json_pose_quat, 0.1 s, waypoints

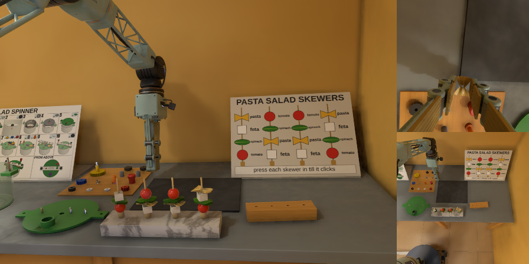R 713 597 62, -14 -21 -97, -56 -79 25, 29. Base. Camera 405 -495 404, 40 89 -21, 90 -42 -6
{"arm": {"position": [0.713, 0.597, 0.062], "rotation": [0.122, 0.945, -0.301, -0.033], "gripper": 0.029}, "base": [0.000, 0.000, 0.000]}

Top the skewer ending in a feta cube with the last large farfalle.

{"arm": {"position": [0.687, 0.553, 0.088], "rotation": [0.132, 0.946, -0.291, -0.043], "gripper": 0.000}}
